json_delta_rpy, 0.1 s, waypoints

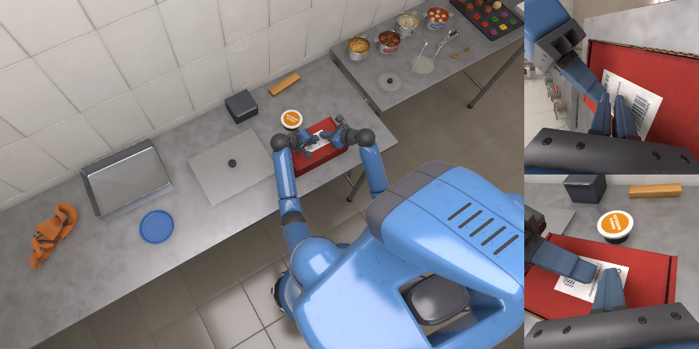R 590 -156 104, 65 36 -67, 48 -88 0, 0. L 587 -111 105, 5 -79 -61, -4 61 -79, 10. Base. Camera -3 386 1496, 36 -15 -92, -43 -90 -2

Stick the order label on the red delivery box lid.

{"right": {"position": {"x": 0.1, "y": 0.0, "z": -10.3}, "rotation": {"roll": -0.4, "pitch": 0.3, "yaw": -0.2}}, "left": {"position": {"x": -0.2, "y": 11.0, "z": -10.6}, "rotation": {"roll": 0.1, "pitch": 0.0, "yaw": 0.0}, "grip": 0.00}, "base": {"forward": 0.8, "left": -0.3, "turn_left": 0.0}}
